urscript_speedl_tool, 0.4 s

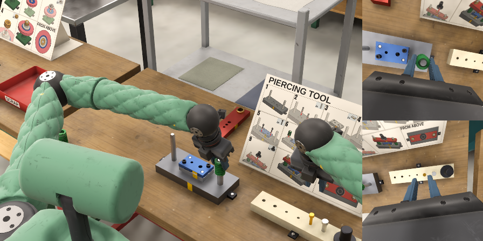R 307 968 1024, 17 95 25, 83 0 -56, 26. L 69 1036 1201, 23 94 25, 74 0 -67, 31. Camera 1149, -3 59 81, 100 4 0

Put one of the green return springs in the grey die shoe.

speedl(in_tool([0.000, 0.000, 0.000, 0.00, 0.00, 0.00]), a=5) # right
rq_move(194) # right
speedl(in_tool([-0.031, 0.000, 0.084, 0.00, 0.00, 0.00]), a=5) # left
rq_move(211) # left
